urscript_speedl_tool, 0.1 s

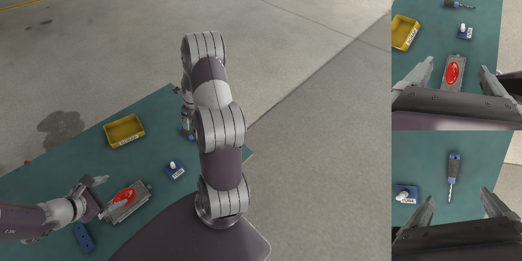R -16 692 553, 0 100 10, 51 -8 85, 94. L -271 629 200, 36 75 55, 69 18 -70, 94. Base. Camera 861, 0 82 58, 100 0 0

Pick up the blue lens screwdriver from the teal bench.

speedl(in_tool([0.013, -0.036, 0.010, 0.18, -0.07, 0.72]), a=5) # right
rq_move(0) # right
speedl(in_tool([0.000, 0.000, 0.000, 0.00, 0.00, 0.00]), a=5) # left
rq_move(0) # left
set_base([0.000, 0.000, 0.00])
